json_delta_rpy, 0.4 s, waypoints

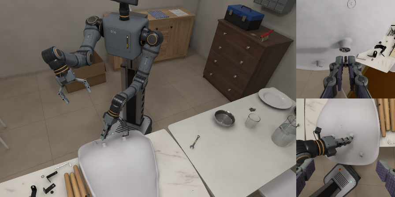R 630 26 432, 5 47 -88, 65 -69 -33, 106. L 621 129 166, 51 -20 -84, 84 -10 53, 9. Camera 1198 553 1091, -71 -22 -67, -35 94 6

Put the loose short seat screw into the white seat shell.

{"right": {"position": {"x": 0.1, "y": 0.0, "z": -0.1}}, "left": {"position": {"x": 1.5, "y": 4.6, "z": -3.3}, "rotation": {"roll": 0.0, "pitch": 0.6, "yaw": -0.5}, "grip": 0.06}}
